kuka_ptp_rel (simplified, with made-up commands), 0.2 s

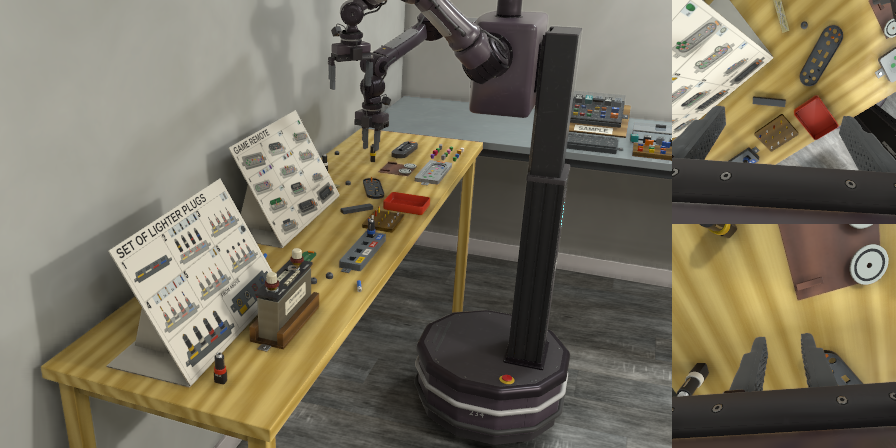R joints 93 22 -113 88 -68 3 78, 497 -93 897, 0 0 -100, -98 20 0, 32. L joints 142 26 -129 100 -70 42 113, 488 146 1165, 0 0 -100, -69 -73 0, 110. Torso joints 779. Base. Camera -267 2235 1661, 33 -86 -40, -93 -36 1

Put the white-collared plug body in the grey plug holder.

R: PTP_REL {A1 -0.03, A2 -0.07, A3 -0.02, A4 -0.17, A5 0.02, A6 0.06, A7 -0.09}
L: PTP_REL {A1 -0.08, A2 -0.08, A3 -0.05, A4 -0.16, A5 0.02, A6 0.03, A7 -0.08}
SET_base({forward 15.2, left -45.8, turn_left -0.35})
